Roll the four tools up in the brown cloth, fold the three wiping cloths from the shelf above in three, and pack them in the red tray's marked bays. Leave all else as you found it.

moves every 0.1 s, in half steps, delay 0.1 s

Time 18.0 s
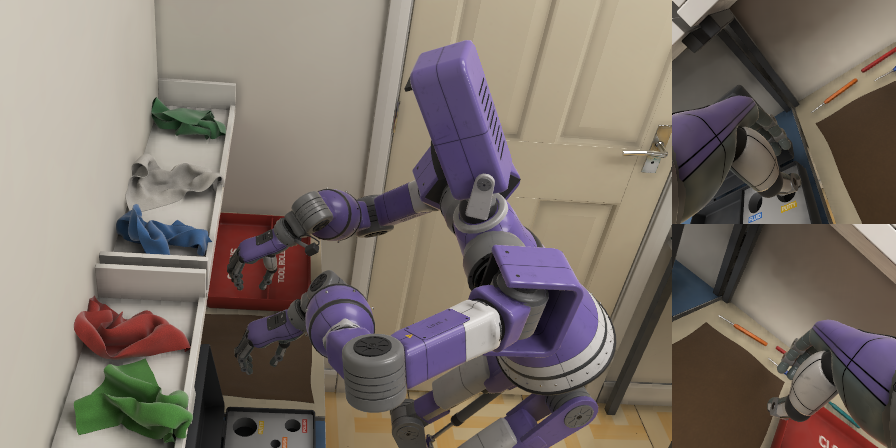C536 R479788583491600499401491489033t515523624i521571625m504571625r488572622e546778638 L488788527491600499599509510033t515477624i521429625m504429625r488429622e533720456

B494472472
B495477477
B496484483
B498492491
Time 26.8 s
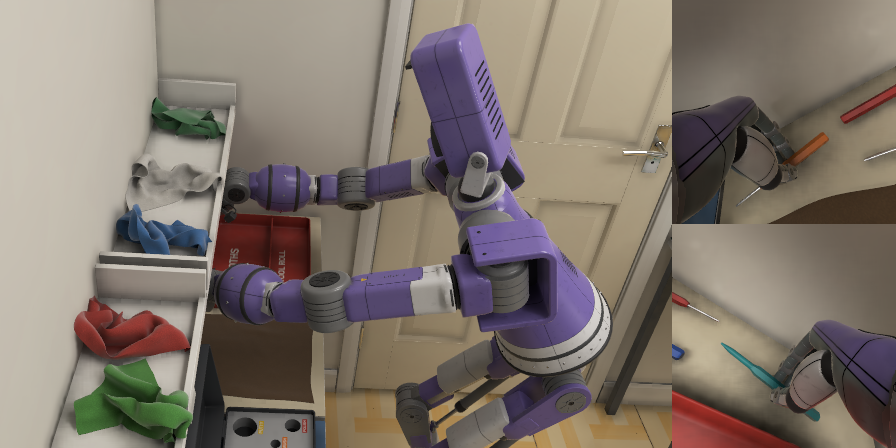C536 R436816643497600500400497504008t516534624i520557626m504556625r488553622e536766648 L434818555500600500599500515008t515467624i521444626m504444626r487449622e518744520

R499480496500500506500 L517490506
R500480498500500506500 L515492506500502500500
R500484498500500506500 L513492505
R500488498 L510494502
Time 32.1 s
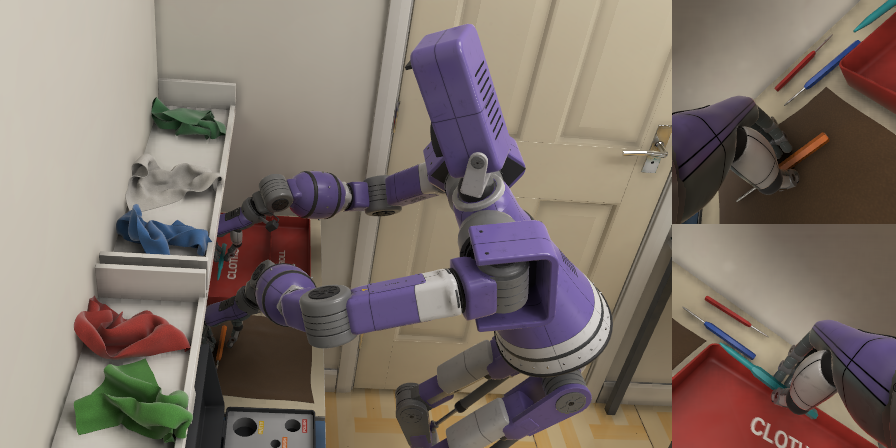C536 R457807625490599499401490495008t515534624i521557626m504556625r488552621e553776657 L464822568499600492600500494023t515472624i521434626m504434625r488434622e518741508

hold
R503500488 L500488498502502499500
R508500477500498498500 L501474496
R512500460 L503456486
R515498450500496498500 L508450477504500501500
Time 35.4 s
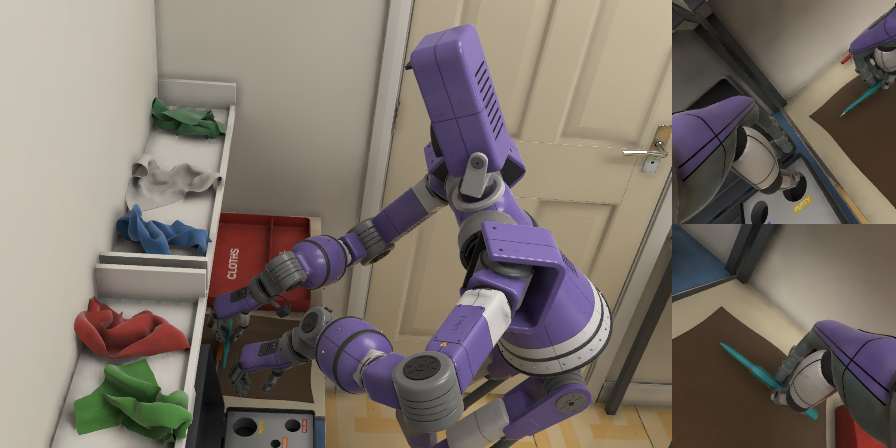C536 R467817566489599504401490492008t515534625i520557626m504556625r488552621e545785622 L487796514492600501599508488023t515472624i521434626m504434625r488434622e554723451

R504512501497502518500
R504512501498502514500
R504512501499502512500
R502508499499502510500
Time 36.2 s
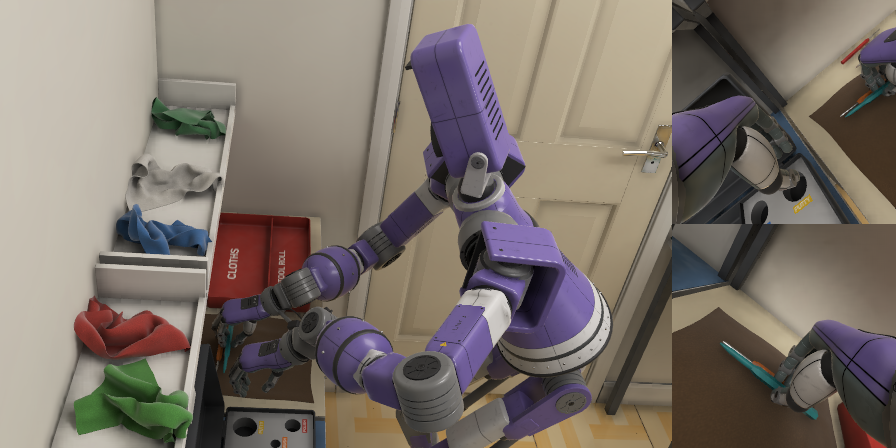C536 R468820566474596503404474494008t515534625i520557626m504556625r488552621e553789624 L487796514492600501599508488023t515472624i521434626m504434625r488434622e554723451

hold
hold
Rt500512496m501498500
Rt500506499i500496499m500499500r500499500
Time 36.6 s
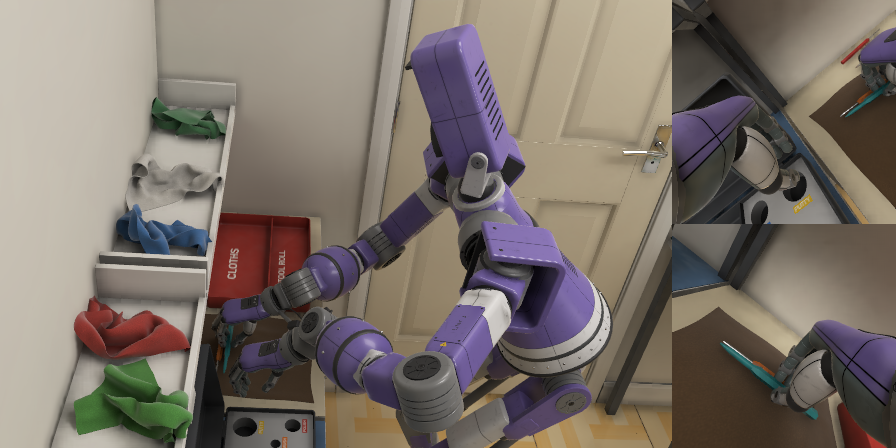C536 R468820566474596503404474494008t515534625i520557626m504556625r488552621e553789624 L487796514492600501599508488023t515472624i521434626m504434625r488434622e554723451

Rt500499500i500501500m500500499r500501500
Rm500501499
Rt500499500i500502500m500502500r500503500
Rt500498500i500502500m500503501r500503500
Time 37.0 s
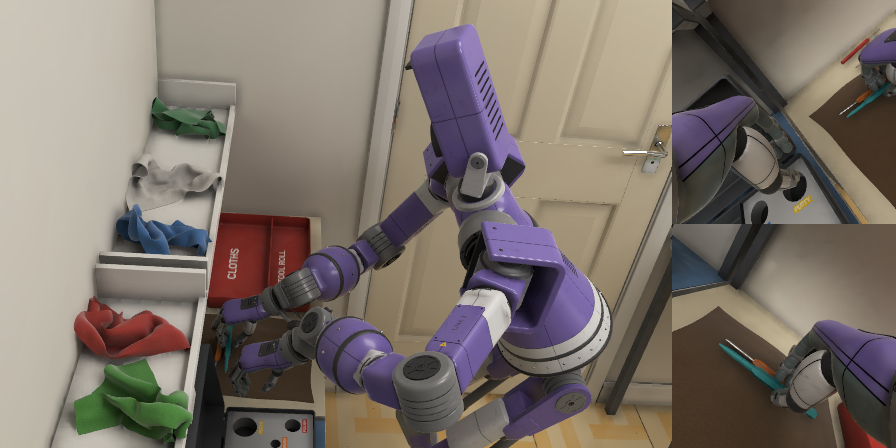C536 R468820566474596504404474494011t515532625i520558626m504557625r488553621e553789624 L487796514492600501599508488023t515472624i521434626m504434625r488434622e554723451

Rt500497500i500504500m500504500r500504500
Rt500494500i500508500m500507500r500512500
Rt500496500i500506500r500509500
Rr500508500
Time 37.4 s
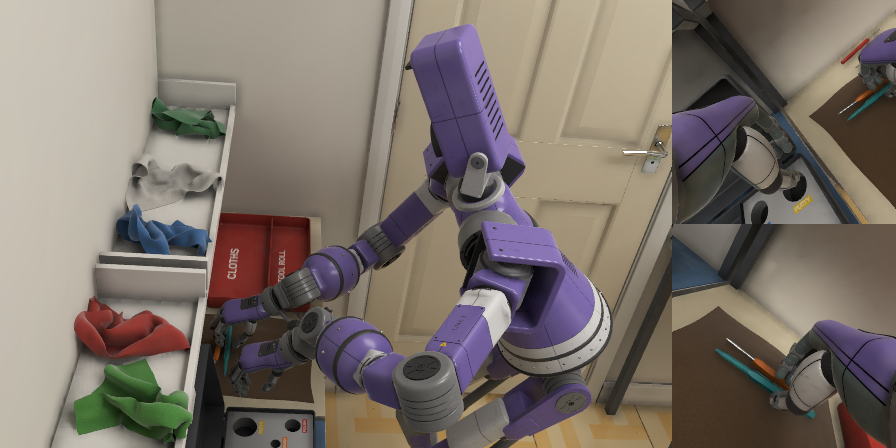C536 R468820566474596504404474494020t515528625i520564626m504563625r487561621e553789624 L487796514492600501599508488023t515472624i521434626m504434625r488434622e554723451

Rt500500499
Ri501500500
hold
hold
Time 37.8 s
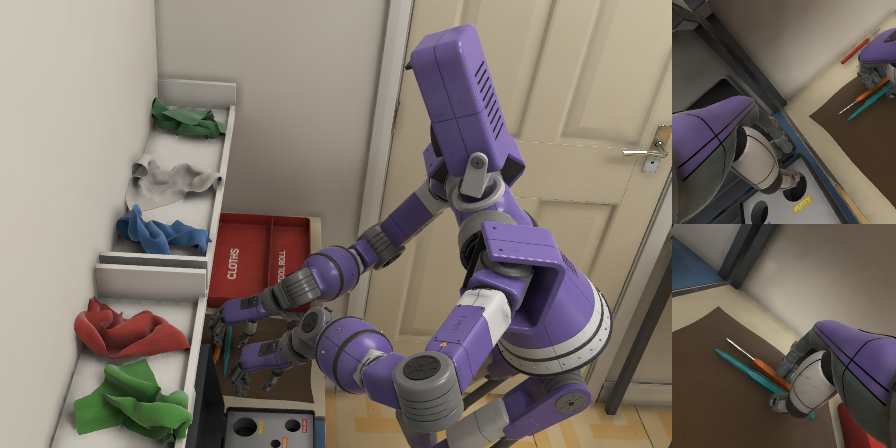C536 R468820566474596504404474494023t515528624i521566626m504565626r487566621e552789624 L487796514492600501599508488023t515472624i521434626m504434625r488434622e554723451

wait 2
R498488500499500498500t500498501i500502500m500502500r500502500
R496474501
R486460507497500495500t500499500
R477460517498500491500
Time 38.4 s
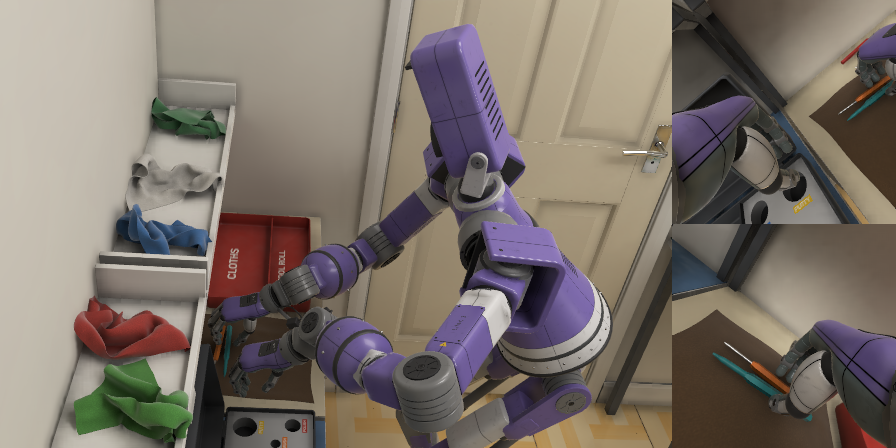C536 R467818566475597503403475494026t515526625i521567626m504567626r487568621e552789624 L487796514492600501599508488023t515472624i521434626m504434625r488434622e554723451

R458468528498502491500e462472511
R443484539498502491500
R433492545498502493500
R433496545498502493500
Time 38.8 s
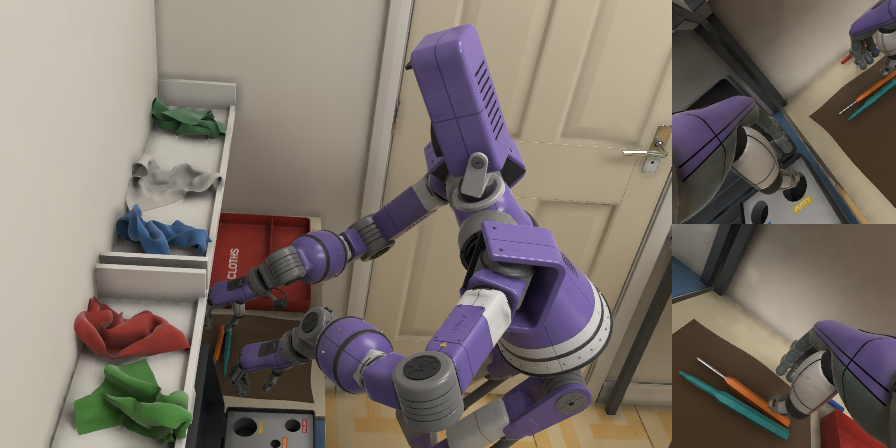C536 R460812571480598502402481495026t515526624i521567626m504567626r487568621e545784626 L487796514492600501599508488023t515472624i521434626m504434625r488434622e554723451

R435496545498502493500
R438498548496502493500
R446500556498504491500
R457506561499506489500
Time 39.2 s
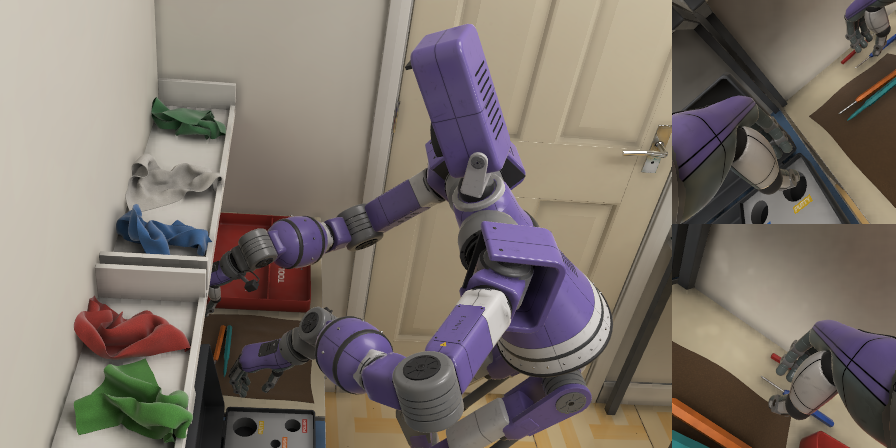C536 R447811581486599500401486497026t515526624i521567626m504567626r487568621e538778627 L487796514492600501599508488023t515472624i521434626m504434625r488434622e554723451

R465508565499506487500
R471514565500504485500
R481524549501502488500
R493536529500502492500
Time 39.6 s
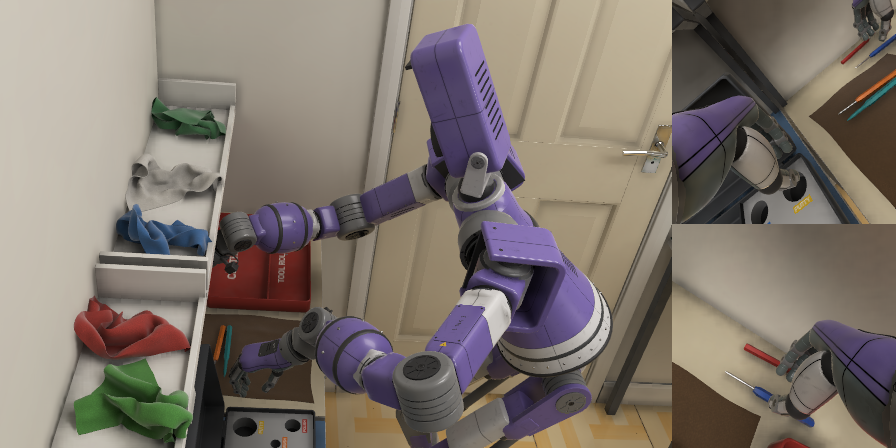C536 R439813594495600500400495501026t515526624i521567626m504567626r487568621e533772628 L487796514492600501599508488023t515472624i521434626m504434625r488434622e554723451

R501536513501502494500
R500528506
R501516502500500498500
hold
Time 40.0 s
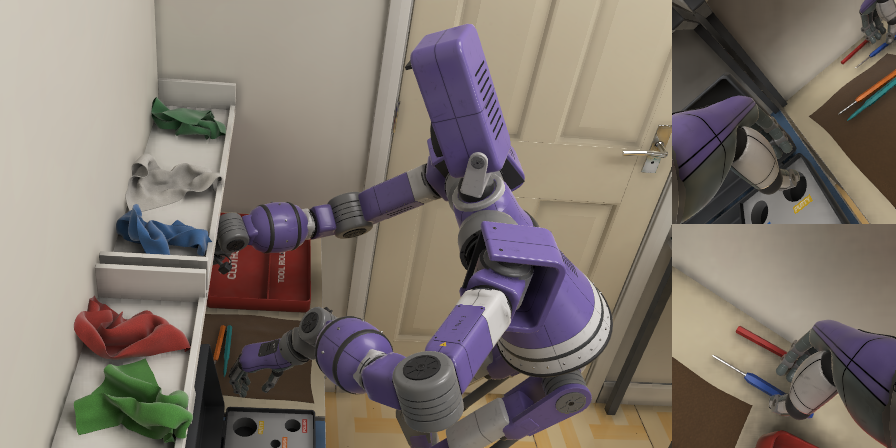C536 R439819598500600500400500502026t515526624i521567626m504567626r487568621e532771628 L487796514492600501599508488023t515472624i521434626m504434625r488434622e554723451

R500500500
hold
hold
R500504500
R500508498
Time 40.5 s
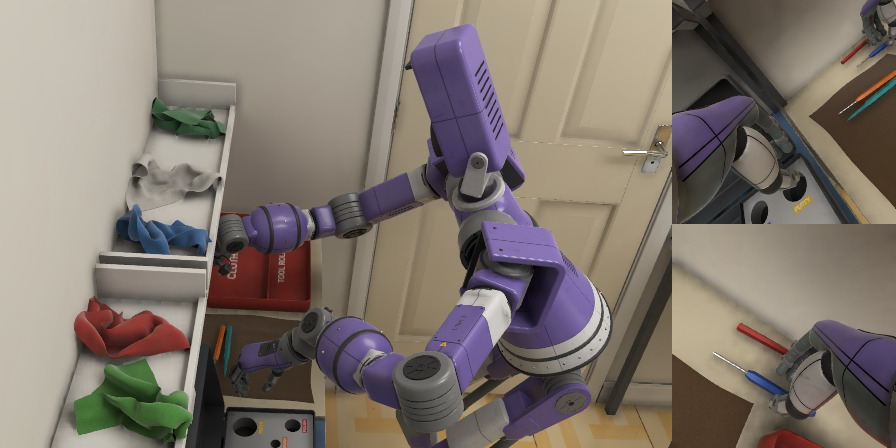C536 R439820598500600500400500501026t515526624i521567626m504567626r487568621e532771628 L487796514492600501599508488023t515472624i521434626m504434625r488434622e554723451

R500512498
R500510500
R500510500500500502500
R500510500
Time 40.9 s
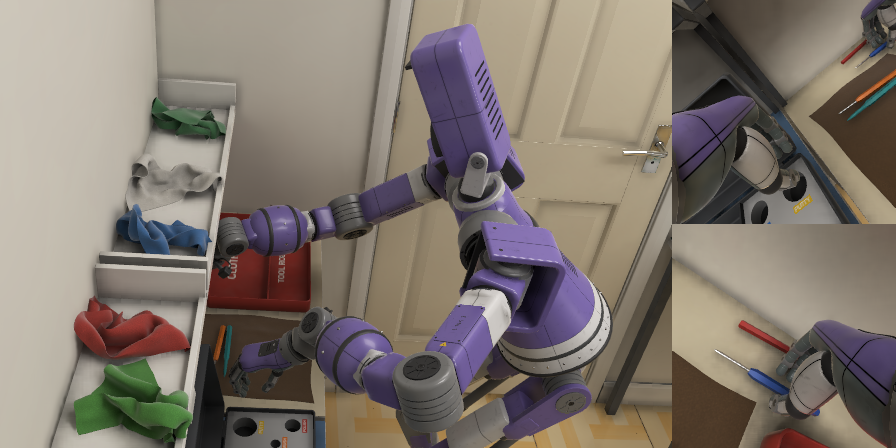C536 R439822598500600500400500501026t515526624i521567626m504567626r487568621e532772627 L487796514492600501599508488023t515472624i521434626m504434625r488434622e554723451

hold
R502500500i500501500
hold
R500500500
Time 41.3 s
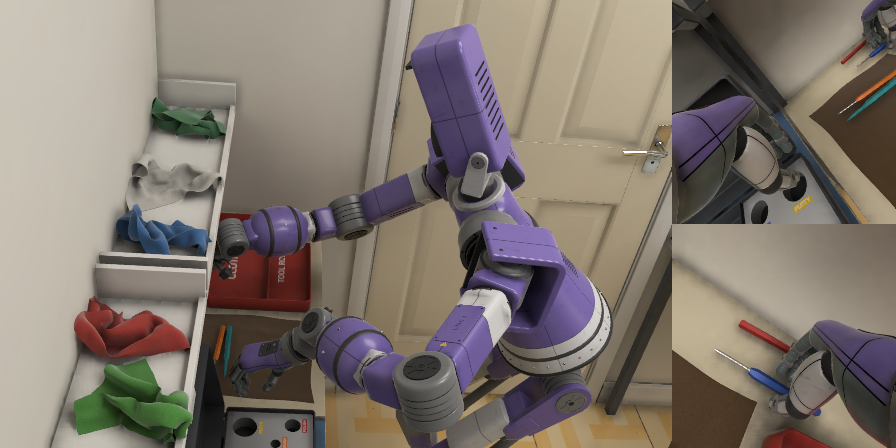C536 R439822598500600500400500502027t515526624i521568626m504567626r487568621e533772627 L487796514492600501599508488023t515472624i521434626m504434625r488434622e554723451

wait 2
Ri499501499
Rt500504500i500494500m500494500r500496500
Ri500495500
Rt500504500r500496500
Rt500504500i500494500m500494500r500495500
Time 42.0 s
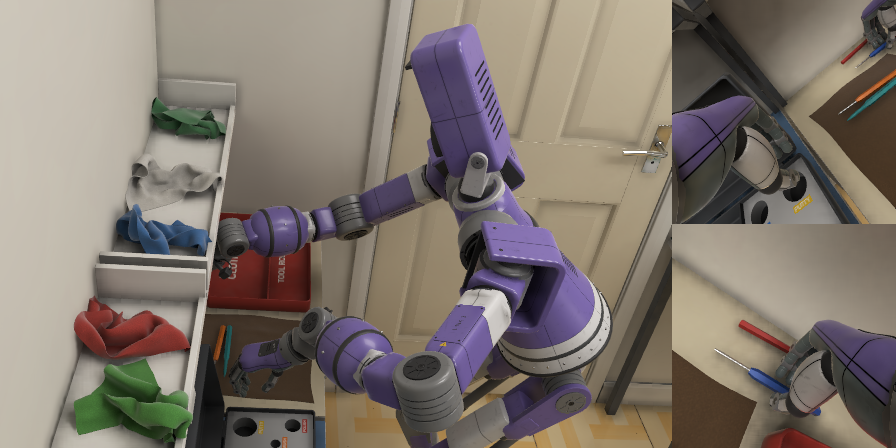C536 R439822598500600500400500502019t515529624i521563626m504562626r487565621e533772627 L487796514492600501599508488023t515472624i521434626m504434625r488434622e554723451

Rm500494500
Rt500504500i500494500m500494500r500495500
R500502500t500504500i500494499m500494499r500495500
Rt500499500i500494500m500499499r500495500
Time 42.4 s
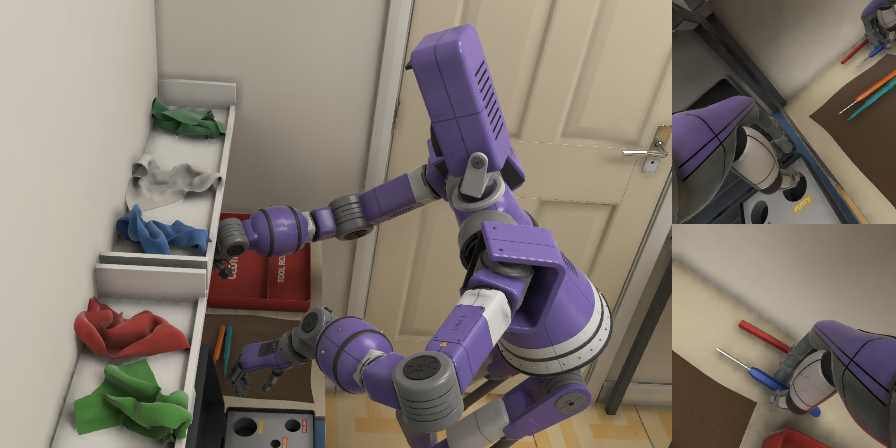C536 R439822598500600500400500502010t515532624i521558626m504557626r487560621e533772627 L487796514492600501599508488023t515472624i521434626m504434625r488434622e554723451

R500504500t500503499i500498499m500498499r500494500
Rt501508498i500497499m500498499r500493500
Rt501514496i499495497m501496499
Rt501516496i499494498r500498499
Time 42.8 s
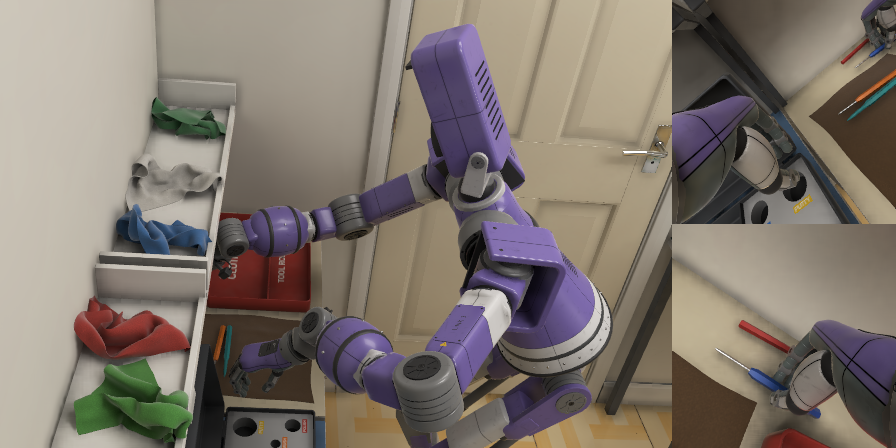C536 R439822598500600500400500501009t515531625i521556626m504555625r487553622e533772627 L487796514492600501599508488023t515472624i521434626m504434625r488434622e554723451

Rt501515495i499493497r501498499
Rt501514496
Rm500496498
hold
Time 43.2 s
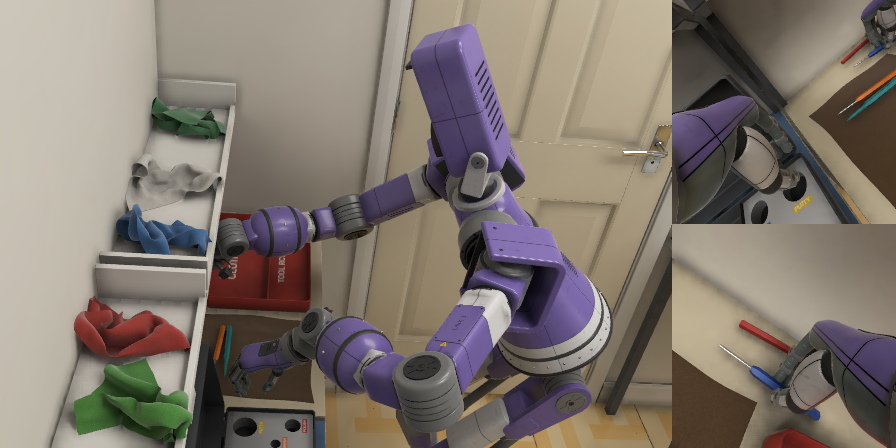C536 R439822598500600500400500501008t515533624i521556625m504555626r488553622e533772627 L487796514492600501599508488023t515472624i521434626m504434625r488434622e554723451

hold
hold
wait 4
R500492500
R503482497
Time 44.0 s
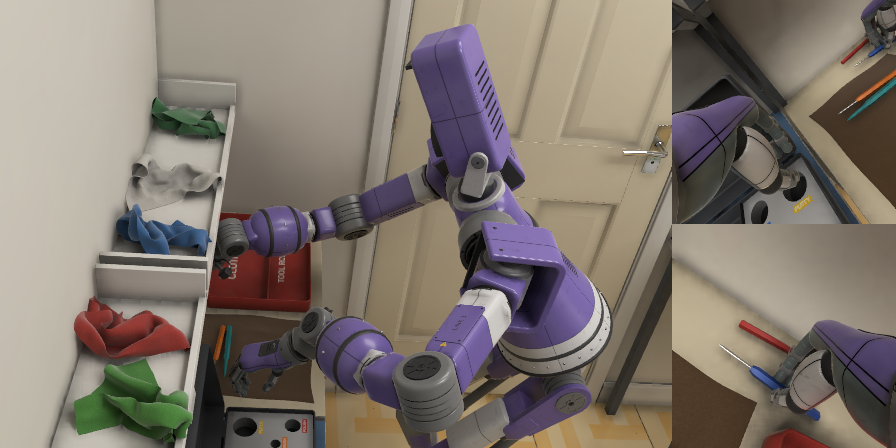C536 R439822598500600500400500501008t516533624i521556625m504555625r488552622e533772627 L487796514492600501599508488023t515472624i521434626m504434625r488434622e554723451

R503472488501500502500
R504468478501498502500
R505466464500496506500
R507470456500496508500
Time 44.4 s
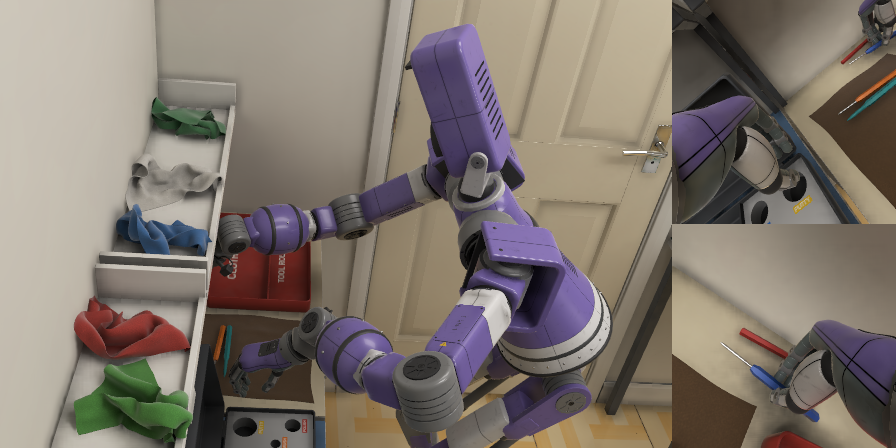C536 R439818596499600500400499501008t516533624i521556625m504555625r488552622e533772627 L487796514492600501599508488023t515472624i521434626m504434625r488434622e554723451

R514478452500496508500
R523482452500496508500
R532490457502496509500t499514496m500497499
R540496457502496507500
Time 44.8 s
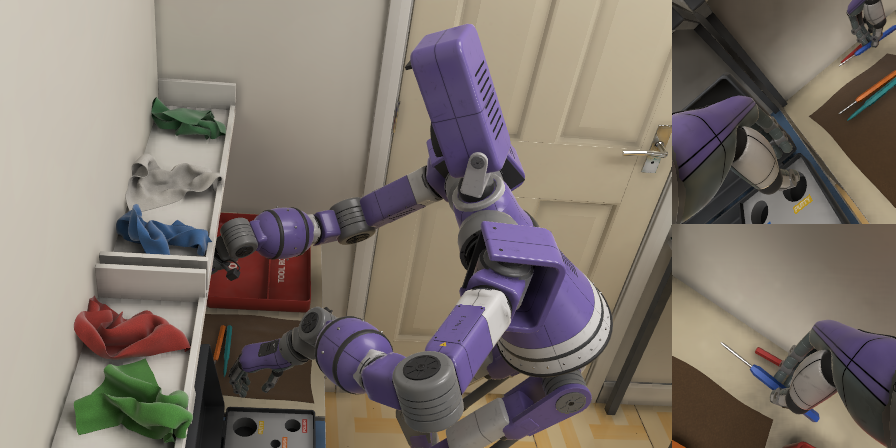C536 R442812586493600500400493498008t516533624i521556625m504555625r488552622e534774625 L487796514492600501599508488023t515472624i521434626m504434625r488434622e554723451

R543498459502496507500
R545500460500498506500
R545500460502498507500
R543498461502496507500
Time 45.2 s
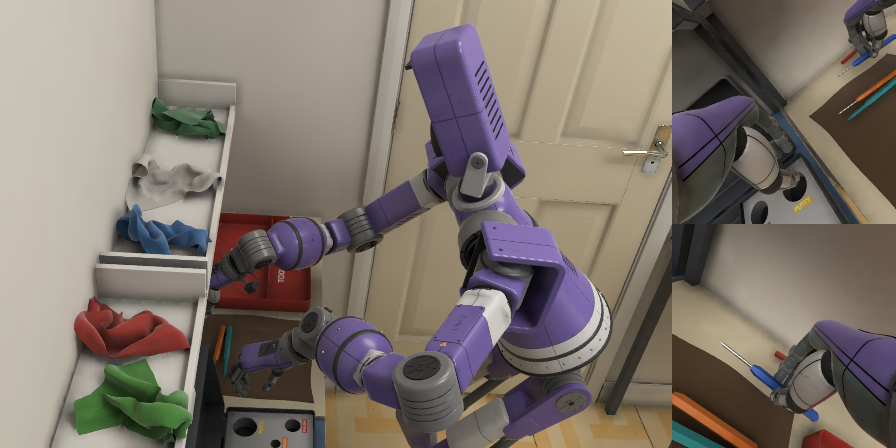C536 R450812578487599501401487496008t515533625i521556625m504555626r488552622e539779625 L487796514492600501599508488023t515472624i521434626m504434625r488434622e554723451

R545500462502496507500e521518499
R550506467500496506500
R552510474500498506500
R551514480500498506500
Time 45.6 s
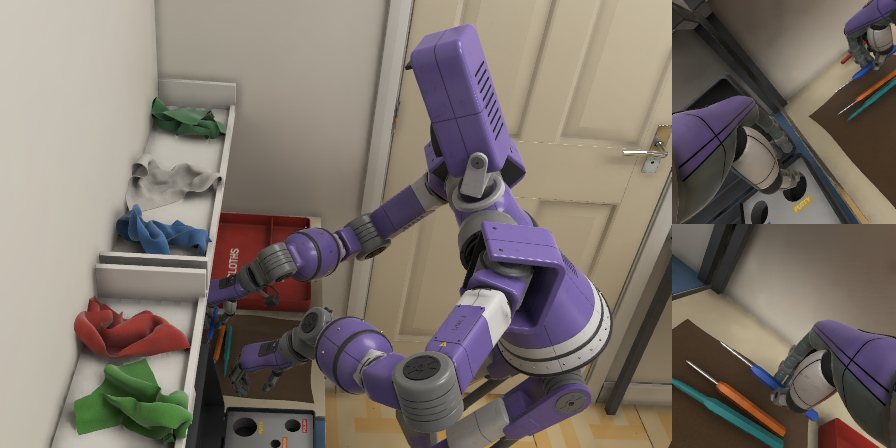C536 R459812570482598502402482493008t515533625i521556625m504555626r488552622e544784624 L487796514492600501599508488023t515472624i521434626m504434625r488434622e554723451

R547516485502498507500
R540514490500498506500
R529510493501500504500
R520506495
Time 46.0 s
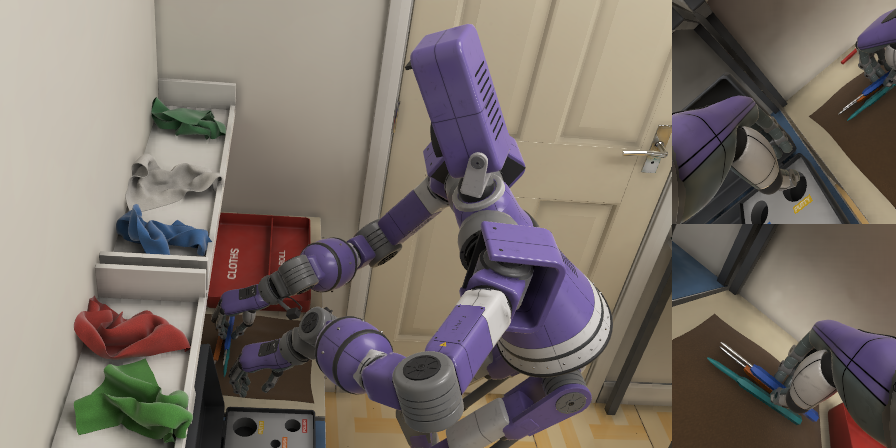C536 R469815567477597503403477492008t515533625i521556625m504555626r488552622e551788625 L487796514492600501599508488023t515472624i521434626m504434625r488434622e554723451

R511504497500500502500
hold
hold
R500508500
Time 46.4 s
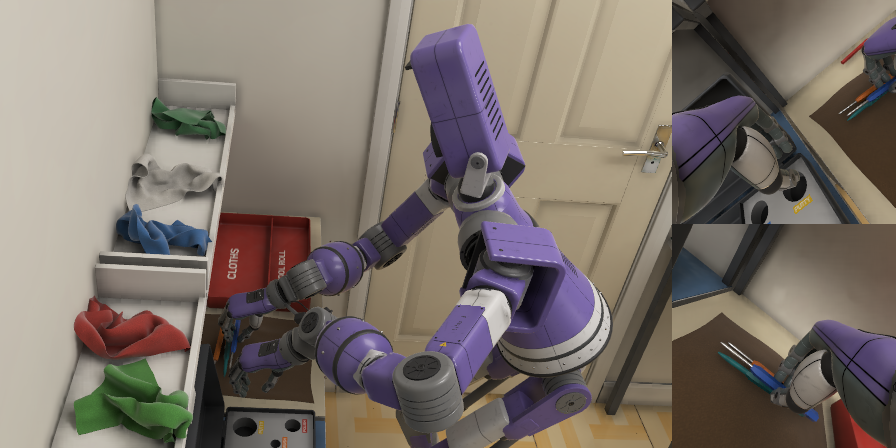C536 R471815566475597503403476492008t515533625i521556625m504555626r488552622e554790625 L487796514492600501599508488023t515472624i521434626m504434625r488434622e554723451

R500516500500498498500
R500520500
R500518502500498500500
R500512500
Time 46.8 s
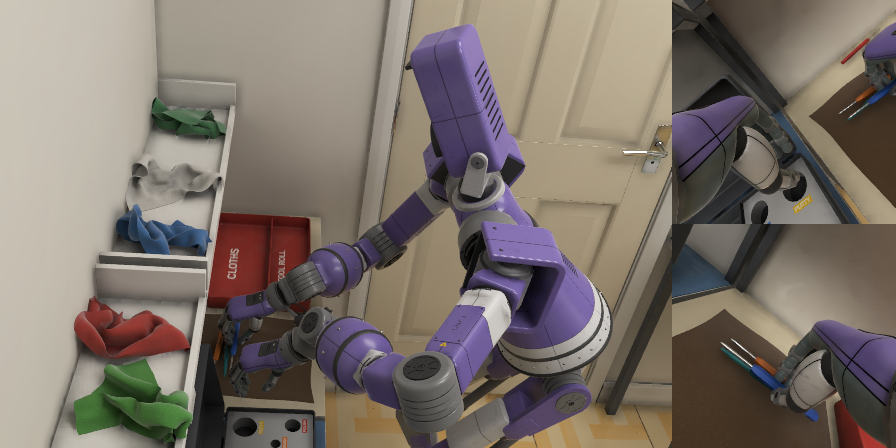C536 R471818566476597502403476491008t515533625i521556625m504555626r488552622e554790625 L487796514492600501599508488023t515472624i521434626m504434625r488434622e554723451

hold
hold
hold
Rt500510497i500495499m500497499
Rt500504499i500498500m500499500r500499500
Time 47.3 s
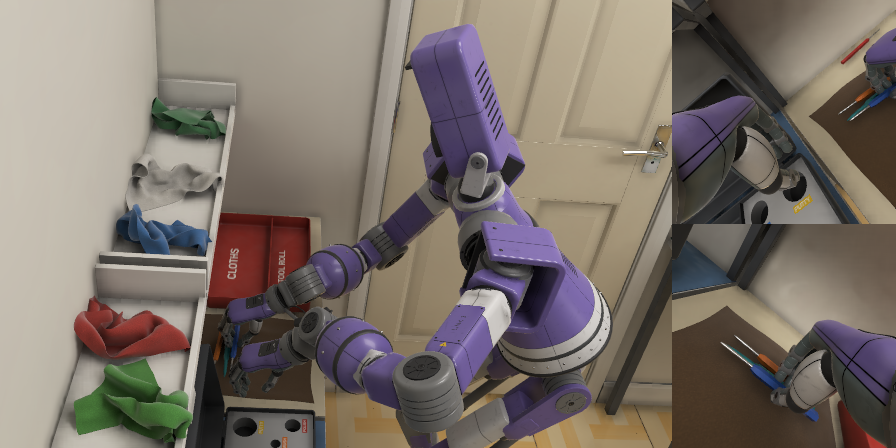C536 R471820566476597502403476490008t515533625i521556625m504555626r488552622e555790625 L487796514492600501599508488023t515472624i521434626m504434625r488434622e554723451

Rt500499500i500501500m500501500r500501500
Rt500498500m500501500r500502500
Rt500498500i500502500m500502500r500503500
Rt500498500i500502500m500503500r500503500
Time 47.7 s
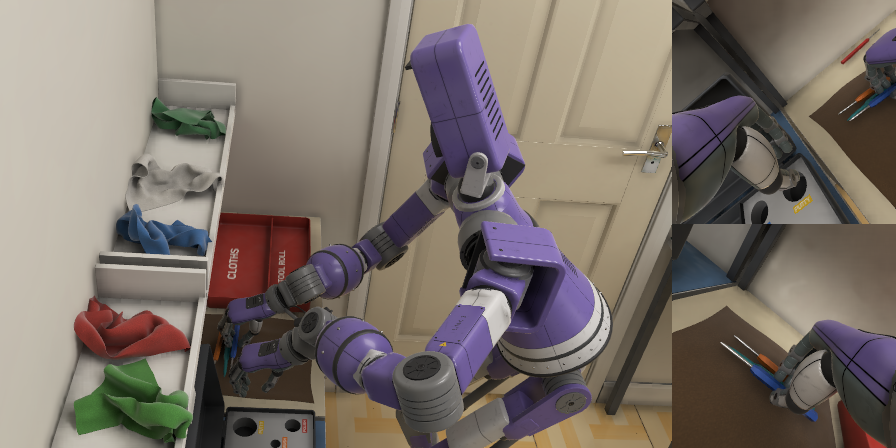C536 R471819566476597502403476490011t515531625i521558626m504557626r488553622e554790625 L487796514492600501599508488023t515472624i521434626m504434625r488434622e554723451

Rt500494500i500507500m500509500r500511500
Rt500496500i500507500m500508499r500511500
Rt500498500
Rr500504500
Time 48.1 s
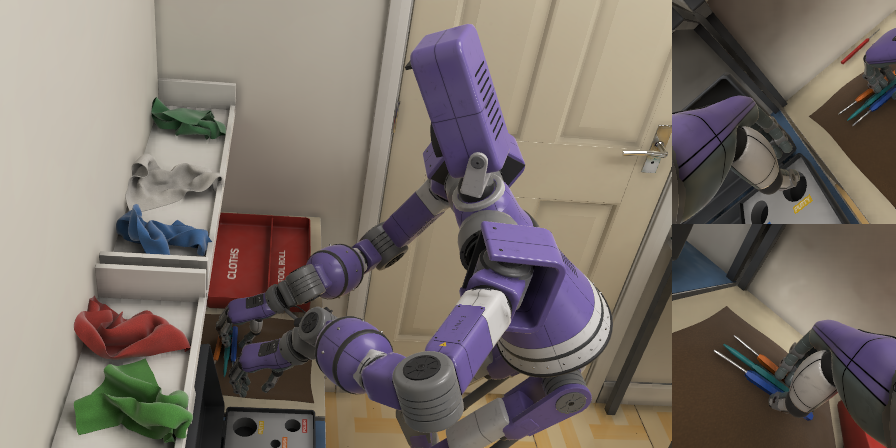C536 R471819566476597502403476490022t515527625i521563626m504564626r488562622e554790625 L487796514492600501599508488023t515472624i521434626m504434625r488434622e554723451

Rt500501500
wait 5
R498488501t500495500i500505500m500505500r500505500
R495476503500500498500t500490500i500510500m500510500r500511500e486490505
R486462507499500498500t500485500i500515500m500515500r500511500e478484507
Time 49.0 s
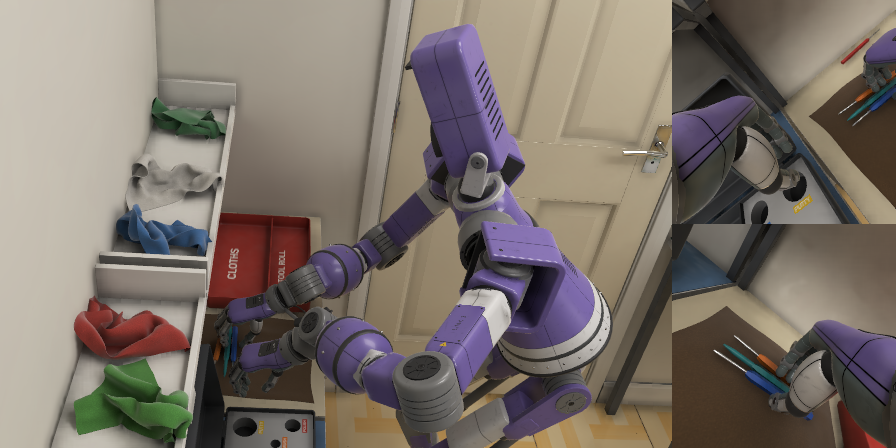C536 R471819566476597502403476490025t515527625i521567626m504567625r488567622e554790625 L487796514492600501599508488023t515472624i521434626m504434625r488434622e554723451

R476460512499500496500t500483500i500517500m500517500r500513500
R459468523498500493500t500482500i500518500m500518500r500516500
R444482533498500493500t500482500i500517500m500518500r500517500
R437494537498500493500m500512500r500515500
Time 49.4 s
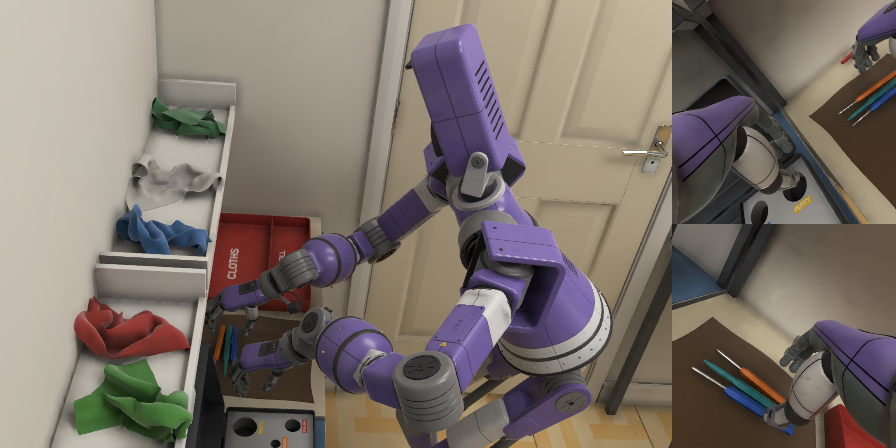C536 R466811569479598501403479491063t515508625i521587626m504586625r488583622e549786627 L487796514492600501599508488023t515472624i521434626m504434625r488434622e554723451

R434496539498500493500i500506499
R434496539498500491500
R434498539498500491500
R437502537498500491500
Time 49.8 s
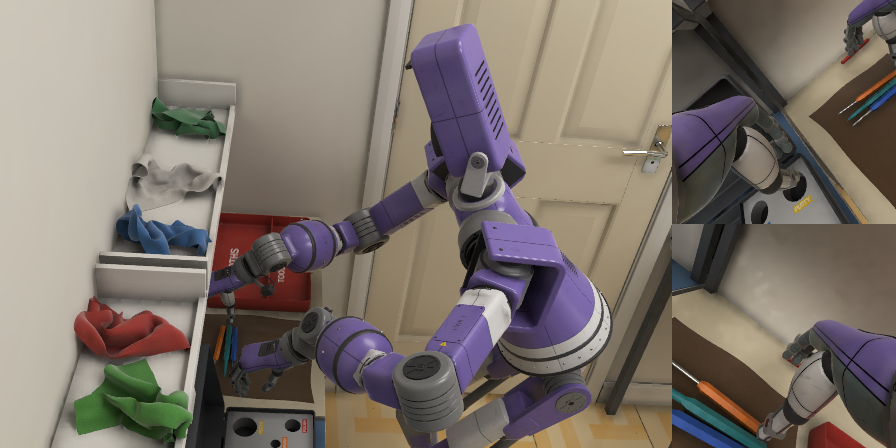C536 R453810577484599500402484491087t515496625i521598625m504598626r488598622e542781627 L487796514492600501599508488023t515472624i521434626m504434625r488434622e554723451

R439504538500498492500
R441506538501498490500
R443510539501500490500
R453518531501500490500
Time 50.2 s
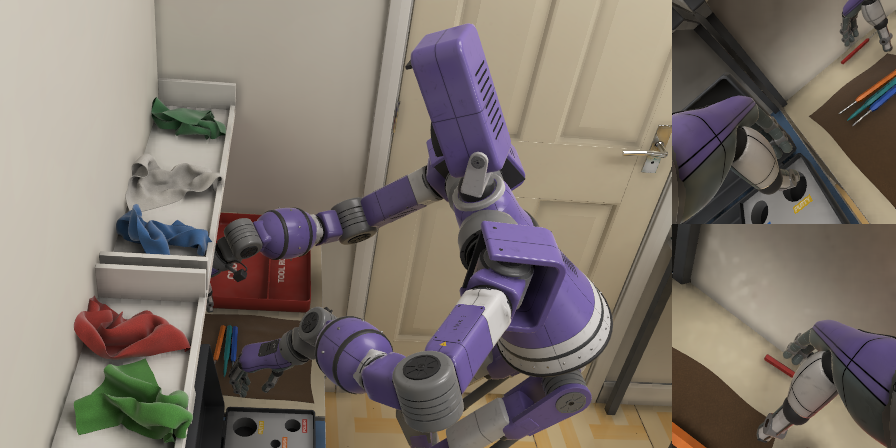C536 R441811585492600500401492490088t515496625i521598625m504598625r488598622e533773626 L487796514492600501599508488023t515472624i521434626m504434625r488434622e554723451

R465524522502500492500
R479526511501500496500
R488522507500500498500
R495514503
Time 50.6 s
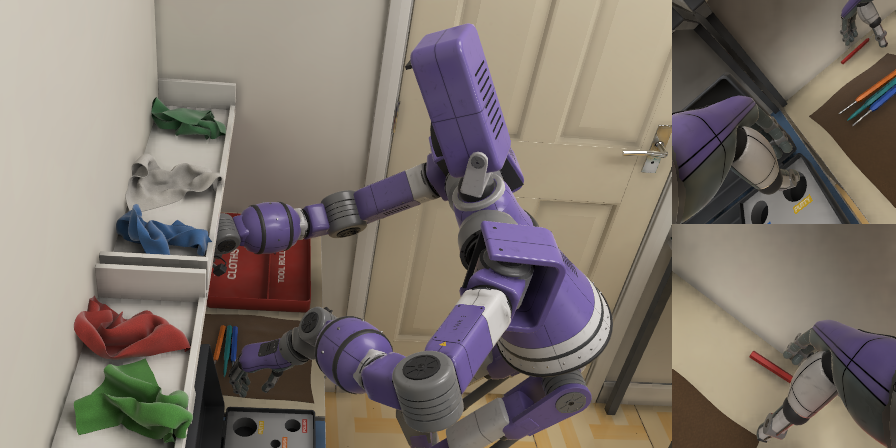C536 R433816590498600500401498490088t515496625i521598625m504598625r488598622e528766622 L487796514492600501599508488023t515472624i521434626m504434625r488434622e554723451

hold
hold
hold
R498502501t500499500i500499500r500499500
R493506502t500504501i500496501m500499500
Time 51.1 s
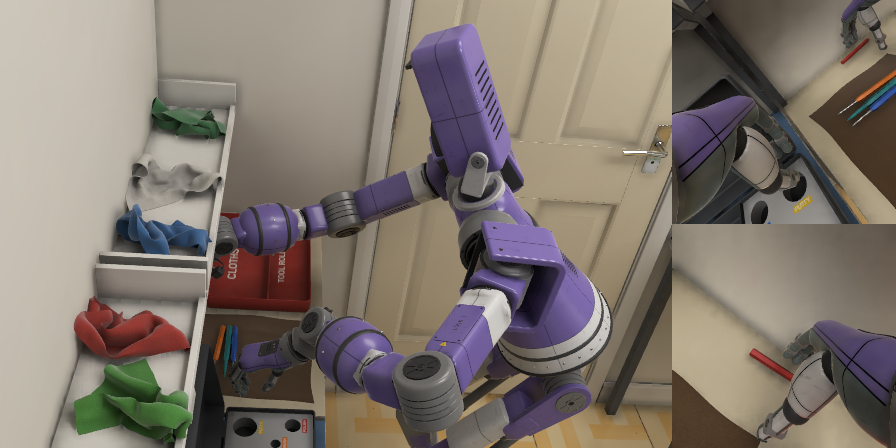C536 R433818590498600500401498490088t515496625i521598625m504598625r488598622e527766621 L487796514492600501599508488023t515472624i521434626m504434625r488434622e554723451

R491508502500500498500t500501500i500498500m500498500
R493508502m500499500
R496510501t500505501i500497501m500499500
R498512500t500499499i500501500
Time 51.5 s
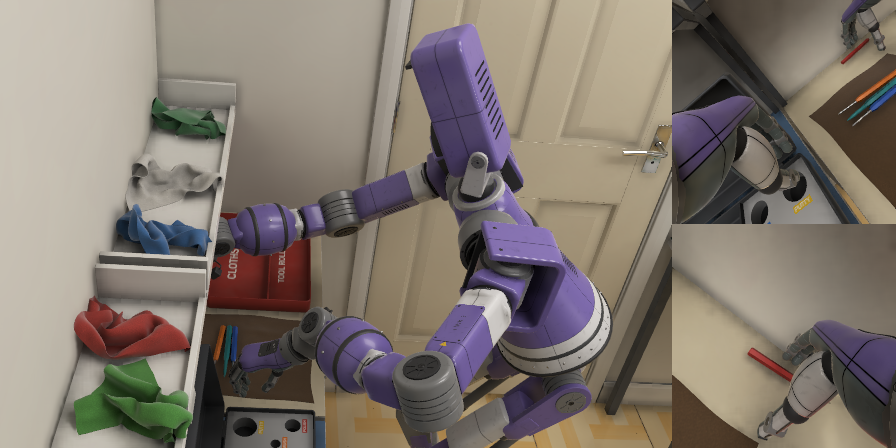C536 R431819591499600500401499490084t515497625i521596625m504597625r488597622e526764619 L487796514492600501599508488023t515472624i521434626m504434625r488434622e554723451

R498512500t500501500i500498500
R498512500t500504500i500496500m500498500
R500512500t500511501i500493500m500496500
R500512500t500499500i500501500m500499500
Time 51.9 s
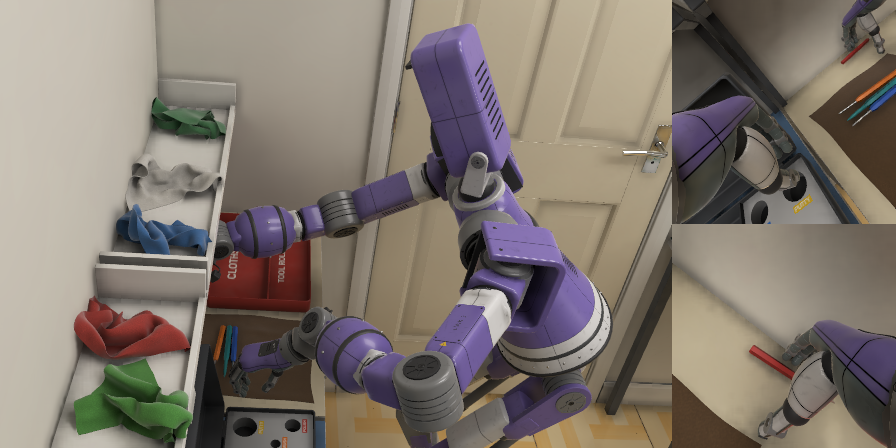C536 R431821590499600500401499490081t515499625i521593626m504596625r488597622e526764618 L487796514492600501599508488023t515472624i521434626m504434625r488434622e554723451

R500510500t500495499i500505500m500501500
R500500500t500492499
Rt500494499
Rt500497499
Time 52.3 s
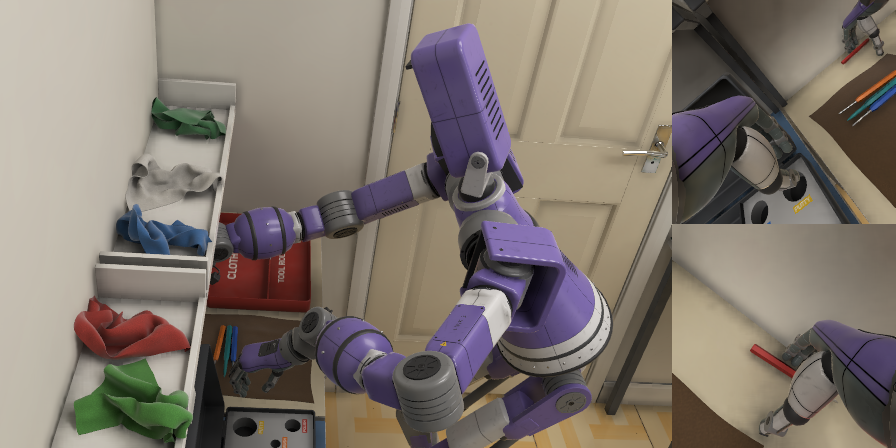C536 R431823590499600500401499490081t515499625i521596626m504595625r488597622e526764617 L487796514492600501599508488023t515472624i521434626m504434625r488434622e554723451

Rt500500499
Rt500501500
hold
Rt500504501m500498500r500499500
Rt500505500i500497499m500495500r500496500
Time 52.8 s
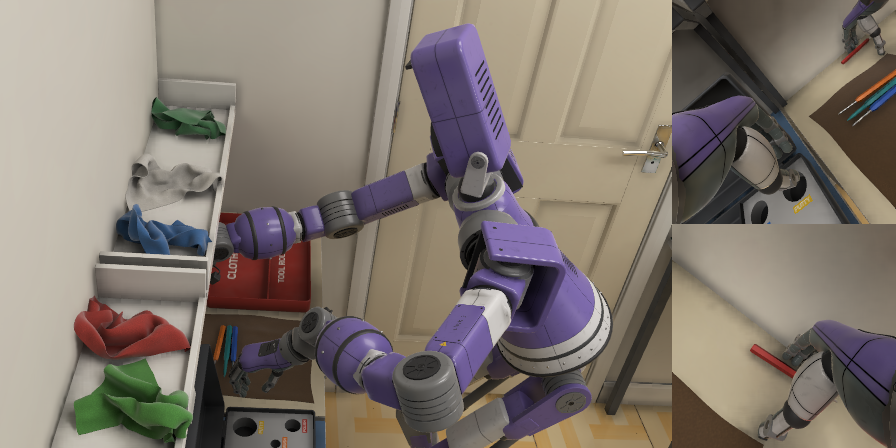C536 R431822590499600500401499490084t515497624i521596626m504596625r488597622e526764617 L487796514492600501599508488023t515472624i521434626m504434625r488434622e554723451

hold
Rt500503500i500497500m500495500r500496500
Rt500504500i500495500m500495500r500496500
Rt500504500i500494500m500495500r500496500
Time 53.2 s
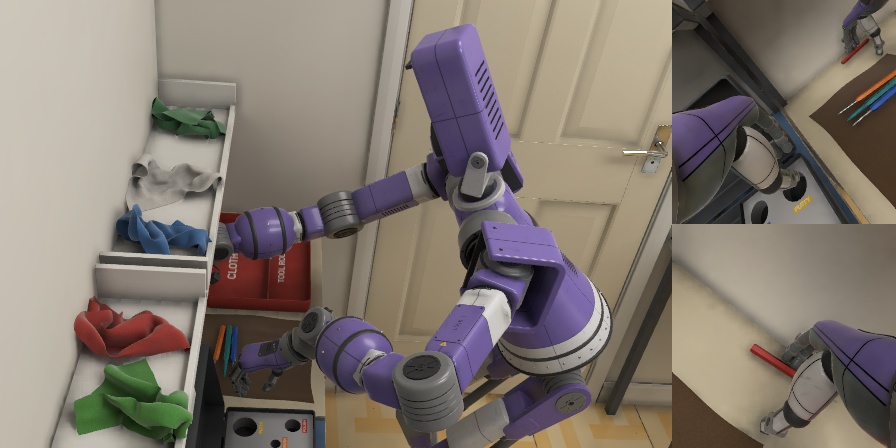C536 R431822590499600500401499490074t515502624i521593625m504591625r488593622e526764617 L487796514492600501599508488023t515472624i521434626m504434625r488434622e554723451

Rt500504500i500496500m500495500r500496500
Rt500504500i500495500m500495500r500496500
Rt500504500i500495500m500495500r500496500
Rt500504500i500495500m500495500r500496500
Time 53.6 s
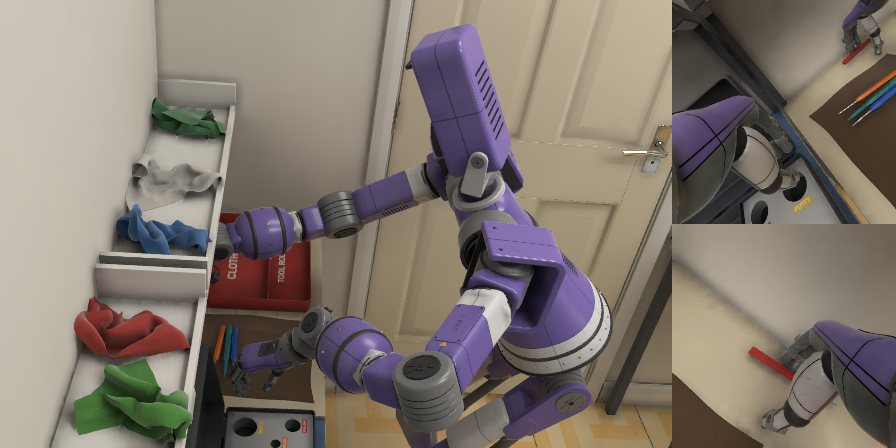C536 R431822591499600500401499490064t515507625i521587625m504584625r488588622e526764617 L487796514492600501599508488023t515472624i521434626m504434625r488434622e554723451

Rt500504500i500495500m500495500r500496500
Rt500504500i500495500m500495500r500495500
Rt500504500i500495500m500495500r500495500
Rt500504500i500495500m500495500r500495500
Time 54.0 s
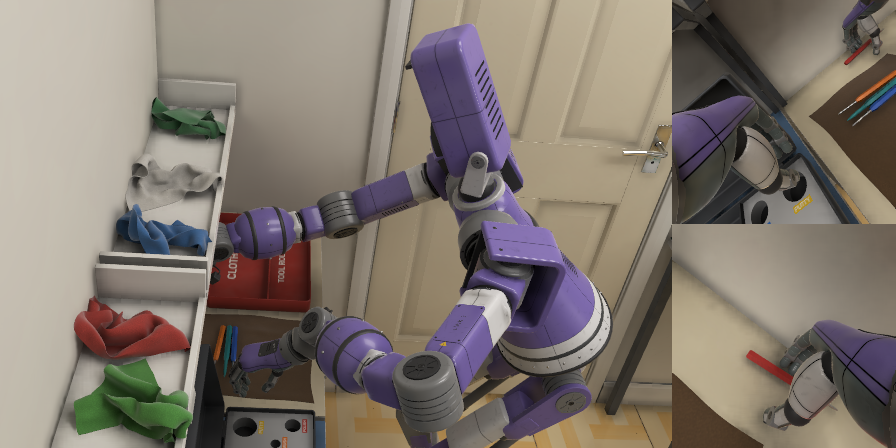C536 R431822591499600500401499490053t515512625i521580625m504578626r488583622e526764617 L487796514492600501599508488023t515472624i521434626m504434625r488434622e554723451

Rt500504500i500495500m500495500r500495500
Rt500504500i500495500m500495500r500495500
Rt500504500i500495500m500495500r500495500
Rt500505500i500495500m500495500r500494500
